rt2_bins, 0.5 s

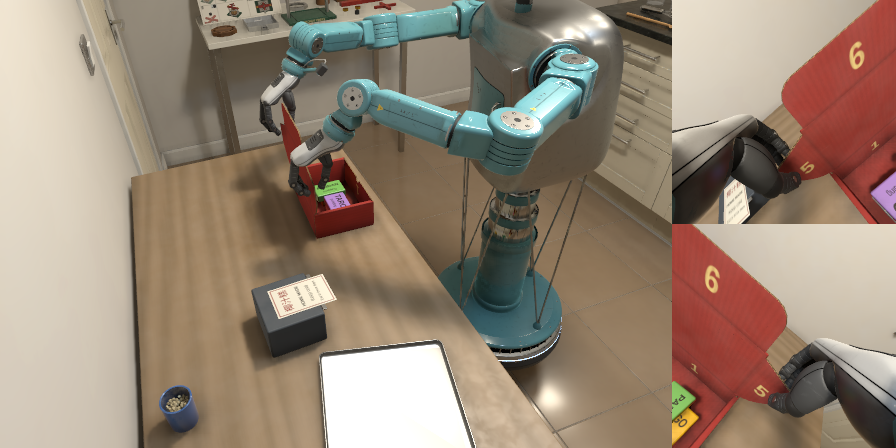R 680 4 174, -6 8 -100, 98 22 -4, 14, tips 15 33 125, 21 62 126, 4 63 125. L 634 286 176, -2 -9 -100, -99 -12 3, 19, tips 15 -29 124, 21 -63 125, 4 -62 125. Base. Camera 683 1171 769, -8 -78 -62, -99 15 -6

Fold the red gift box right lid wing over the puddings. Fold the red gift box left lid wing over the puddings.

0 128 127 127 128 128 128 255 128 134 128 128 121 128 128 122 128 128 128 127 128 128 128 240 128 124 128 128 133 128 128 134 128 128 128 128
